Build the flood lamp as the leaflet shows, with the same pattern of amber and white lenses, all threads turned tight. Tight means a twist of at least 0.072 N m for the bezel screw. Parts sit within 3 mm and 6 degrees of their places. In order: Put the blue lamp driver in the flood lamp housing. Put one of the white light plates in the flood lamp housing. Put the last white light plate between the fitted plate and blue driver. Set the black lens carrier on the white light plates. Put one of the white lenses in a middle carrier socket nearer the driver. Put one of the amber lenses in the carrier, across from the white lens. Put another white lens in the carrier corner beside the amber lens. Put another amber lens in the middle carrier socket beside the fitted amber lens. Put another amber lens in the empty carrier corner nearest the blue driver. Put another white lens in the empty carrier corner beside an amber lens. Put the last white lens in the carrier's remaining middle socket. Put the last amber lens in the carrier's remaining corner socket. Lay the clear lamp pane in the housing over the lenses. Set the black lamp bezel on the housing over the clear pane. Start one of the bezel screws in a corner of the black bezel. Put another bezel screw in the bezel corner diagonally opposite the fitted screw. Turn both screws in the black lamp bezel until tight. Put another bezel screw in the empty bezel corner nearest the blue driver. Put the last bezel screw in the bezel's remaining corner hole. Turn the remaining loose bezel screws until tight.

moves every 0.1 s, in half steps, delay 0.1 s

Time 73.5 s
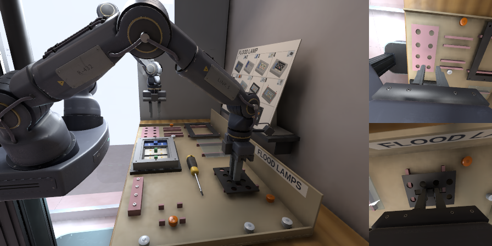C517 R539584378500600500515500401013e479483349 L463565480500600500599500515026e410449493

hold
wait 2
R496484500
R491468504
R470456517
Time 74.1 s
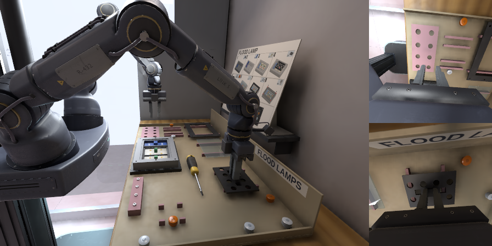C517 R539581378500600500515500401013e478482349 L463565480500600500599500515026e410449493

R445458529
R420468542501498502500e468450502
R404480550e468454507
R395488556502500504500e469456513
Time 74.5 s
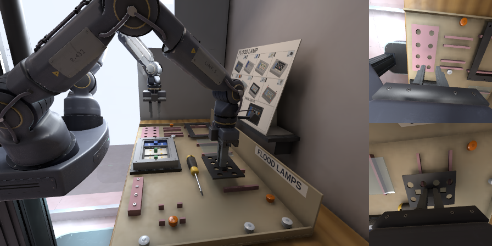C517 R524575387500600501515501401013e471471350 L463565480500600500599500515026e410449493

R397488555e469460519
R399488554
R398490552502500504500
R396490553
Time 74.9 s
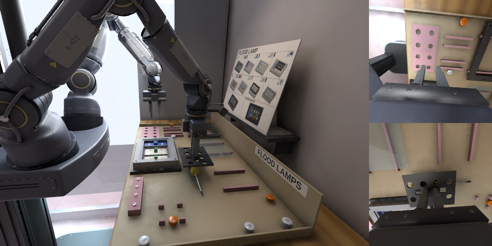C517 R504573398498600501515501401013e464463354 L463565480500600500599500515026e410449493

R395490554
R397488555501500502500
R400492552502500504500
R409500548
